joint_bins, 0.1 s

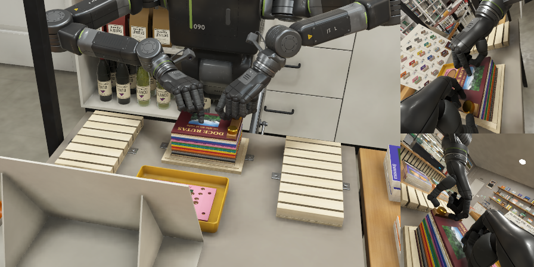R joints 87 35 -90 118 -161 36 -115, 500 61 884, 36 43 -83, 53 64 56, 0, tips 21 44 80, 17 48 125, 6 43 74, -10 40 66, -23 39 60. L joints 126 55 -119 119 90 -41 18, 471 150 881, 1 0 -100, -68 73 -1, 19, tips 17 -23 106, 17 -71 108, 6 -43 74, -10 -40 66, -21 -39 60. Torso joints 185. Camera 1547 304 1531, -82 -19 -54, -24 97 2

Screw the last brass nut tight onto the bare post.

128 128 128 128 128 128 128 0 128 128 128 128 128 128 128 128 128 128 128 128 128 128 128 128 127 128 129 123 125 141 52 128 128 128 128 128 128 128 128 128 128 128 128 128 128 128 128
